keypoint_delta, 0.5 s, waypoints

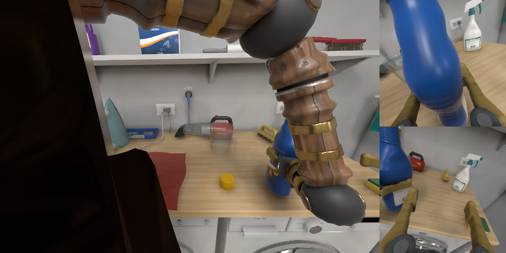R 461 180 242, -2 24 97, 100 0 2, 100. L 302 233 352, 33 18 93, 94 1 -33, 63. Camera 371, -1 35 94, 100 1 0

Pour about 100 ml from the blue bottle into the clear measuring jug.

R499500500 L500490500491497504509497497
